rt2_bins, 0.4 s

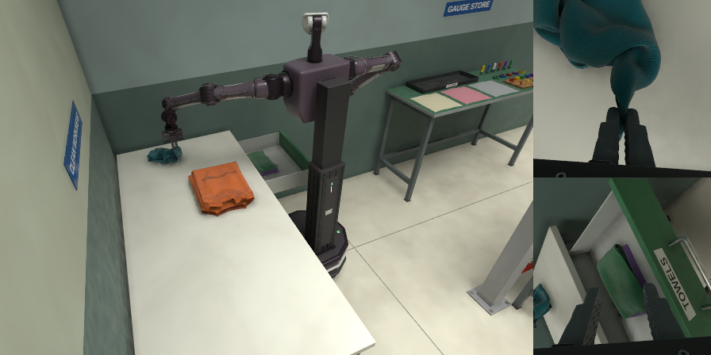R 329 -192 948, 45 59 -67, -41 -53 -74, 40. L 446 670 923, 8 1 -100, -16 -99 -3, 5. Base. Camera -1262 952 1921, 71 -36 -60, -47 -88 -3

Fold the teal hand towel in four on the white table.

0 128 128 128 128 128 128 163 145 121 187 142 91 109 247 128 128 128
